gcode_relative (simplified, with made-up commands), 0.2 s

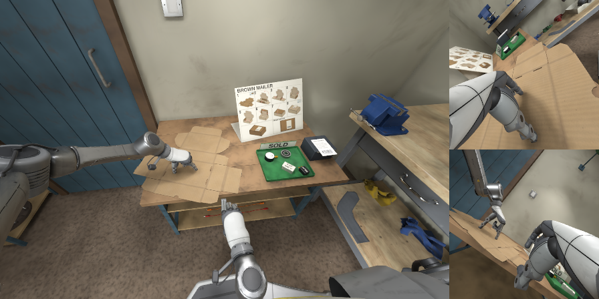R 392 -58 69, 71 4 -70, 70 4 71, 26, tips 15 21 122, 17 80 123, 7 47 80, -11 44 71. L 649 94 17, 8 0 -100, -5 100 -1, 60, tips 10 1 135, 14 -102 137, 7 -47 76, -11 -44 68. Base. Head -9 46. Camera 133 -13 672, 69 -12 -72, -16 -99 0

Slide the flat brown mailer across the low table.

T1 G91 G1 X1.6 Y1.0 Z-2.2 A-0.1 B-0.3 C0.0 S25.8
T2 G91 G1 X-17.1 Y-10.8 Z-0.2 A0.0 B0.9 C2.4 S61.2
T2 M100 (thumb) -0.2 2.1 -0.6
T2 M100 (index) -0.2 -2.5 -1.2
T2 M100 (middle) 0.0 0.0 -1.0
T2 M100 (ring) 0.0 0.0 -0.9
